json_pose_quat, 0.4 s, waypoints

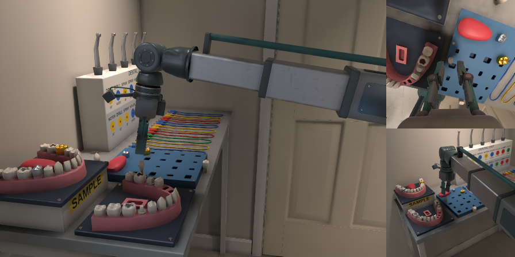R 826 -57 955, 17 6 -98, 33 -94 0, 26. Base. Camera 538 674 1241, 19 -94 -30, -98 -20 -1
{"arm": {"position": [0.826, -0.057, 0.955], "rotation": [0.013, -0.982, -0.168, -0.087], "gripper": 0.026}, "base": [0.000, 0.000, 0.000]}

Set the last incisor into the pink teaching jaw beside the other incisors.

{"arm": {"position": [0.831, -0.055, 0.929], "rotation": [0.000, -0.985, -0.170, 0.002]}}
